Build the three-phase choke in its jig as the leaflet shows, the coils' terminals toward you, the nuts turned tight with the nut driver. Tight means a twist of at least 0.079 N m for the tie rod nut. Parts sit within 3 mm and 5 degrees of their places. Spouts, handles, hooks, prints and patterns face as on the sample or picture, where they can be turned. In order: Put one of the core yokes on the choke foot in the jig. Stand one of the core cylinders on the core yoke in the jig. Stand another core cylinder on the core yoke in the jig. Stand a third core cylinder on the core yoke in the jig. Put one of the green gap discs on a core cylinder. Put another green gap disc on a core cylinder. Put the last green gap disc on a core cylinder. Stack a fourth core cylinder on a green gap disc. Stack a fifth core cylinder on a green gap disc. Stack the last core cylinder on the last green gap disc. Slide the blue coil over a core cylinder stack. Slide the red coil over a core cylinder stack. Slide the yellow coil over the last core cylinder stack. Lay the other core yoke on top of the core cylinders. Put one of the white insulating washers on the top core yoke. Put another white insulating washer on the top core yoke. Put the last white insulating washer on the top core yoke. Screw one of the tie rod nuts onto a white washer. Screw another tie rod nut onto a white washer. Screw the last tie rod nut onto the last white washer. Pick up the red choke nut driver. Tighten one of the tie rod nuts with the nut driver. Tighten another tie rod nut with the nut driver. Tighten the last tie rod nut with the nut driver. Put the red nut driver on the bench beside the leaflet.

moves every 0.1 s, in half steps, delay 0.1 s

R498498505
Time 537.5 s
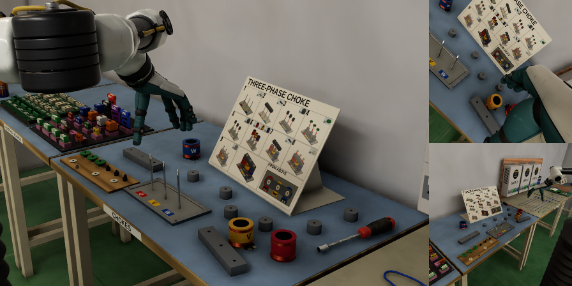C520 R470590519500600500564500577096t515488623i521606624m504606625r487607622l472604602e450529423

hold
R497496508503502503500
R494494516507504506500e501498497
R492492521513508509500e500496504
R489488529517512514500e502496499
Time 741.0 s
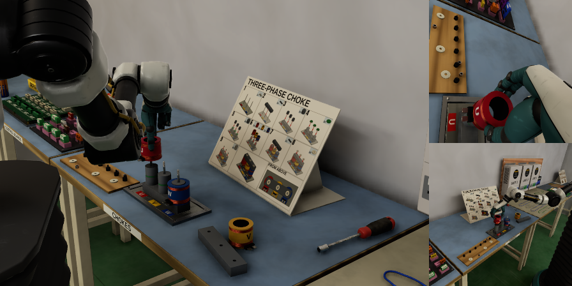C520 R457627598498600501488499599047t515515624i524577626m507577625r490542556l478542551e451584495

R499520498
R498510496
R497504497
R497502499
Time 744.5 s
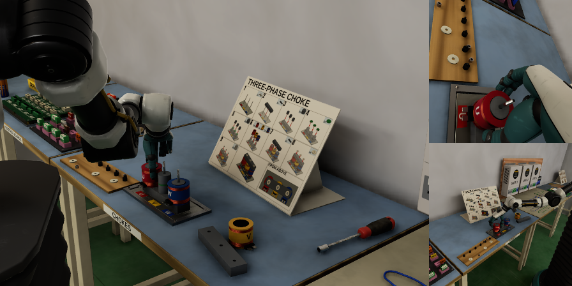C520 R457644598498600501488499599062t515508625i524585625m507585625r490541562l478540556e450583496

Rm500499500r500500502l500500502
Rr500500502
Rl501500501
R499492498t500496500i500505500m500505500r500499501l501500501
R499478498r500499501
R499460498r500499501l500499501
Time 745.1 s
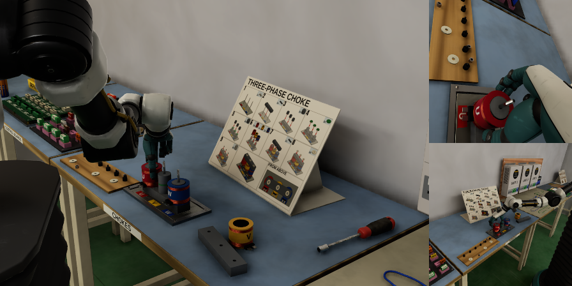C520 R457643598498600501488499599063t515508625i524586625m507586625r490541565l479540558e450583496

R498440496i500501500
R503424492500498500500
R519418474500488500500
R538422452500478500500
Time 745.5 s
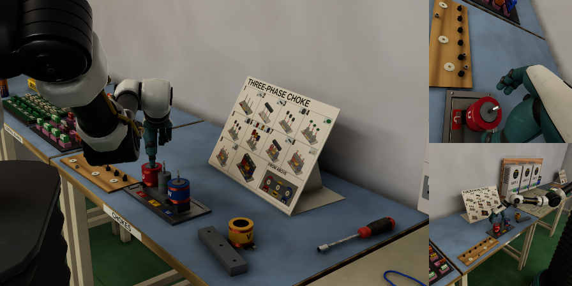C520 R457633597498600501487499599070t515505625i524590625m507590625r490540566l478539559e451584494

R555442433498474501500
R564462423498472501500
R567482417497472499500
R569496416499472498500
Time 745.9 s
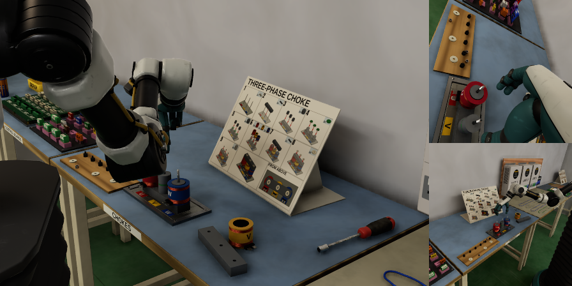C520 R469620583498600500469499595070t515505625i524590625m507590625r490540566l478539559e470590483

R569506416500474500500
R569514416498476501500
R567522417498476501500
R568526418500476500500
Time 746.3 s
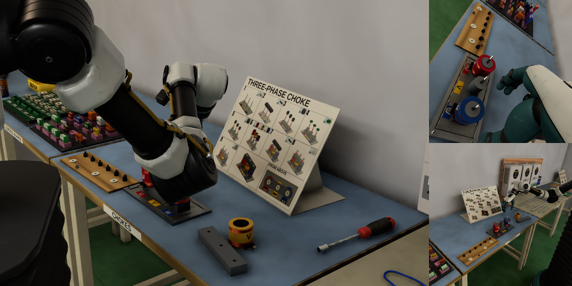C520 R482622568499600500454500589070t515505625i524590625m507590625r490540566l478539559e486590470

R566530419500478500500
R566534419500476500500
R565538422500476500500
R564540424500476500500
